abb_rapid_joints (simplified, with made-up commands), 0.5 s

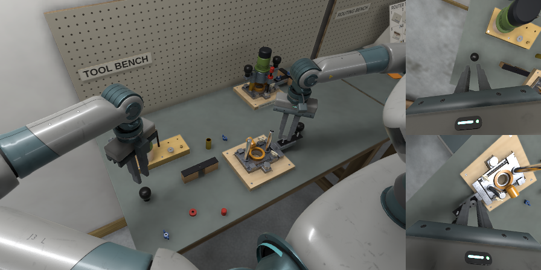R joints 95 57 -101 128 -92 83 -63, 474 -277 81, 0 1 -100, 73 68 0, 20. L joints 104 50 -101 122 97 -85 -83, 509 246 147, 0 1 -100, 45 -89 -1, 20. Torso joints 700. Base. Camera 38 309 761, 61 -34 -71, -49 -87 0
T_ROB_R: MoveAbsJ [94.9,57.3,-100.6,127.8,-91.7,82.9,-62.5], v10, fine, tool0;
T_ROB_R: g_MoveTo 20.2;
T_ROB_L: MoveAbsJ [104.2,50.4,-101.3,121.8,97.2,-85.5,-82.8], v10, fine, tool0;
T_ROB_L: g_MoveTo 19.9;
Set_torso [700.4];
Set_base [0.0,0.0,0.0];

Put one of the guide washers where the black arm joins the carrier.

T_ROB_R: MoveAbsJ [94.0,57.3,-100.9,127.5,-92.7,82.3,-62.7], v10, fine, tool0;
T_ROB_R: g_MoveTo 0.0;
Set_base [0.1,-0.1,0.0];
